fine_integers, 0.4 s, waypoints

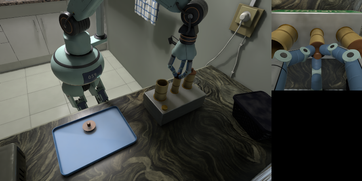R 578 98 1041, -1 0 -100, 76 65 -1, 10, tips 0 -12 146, 12 7 146, -12 7 146. Camera 806 -469 1453, -47 58 -67, 75 66 3
57750,9807,104144,-13027,-28497,47,1033,0,-1177,14629,1241,668,14593,-1194,656,14602

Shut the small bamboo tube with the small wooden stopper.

57567,9419,105761,-13019,-28487,50,3388,0,-2351,14603,2173,1218,14585,-2172,1253,14589
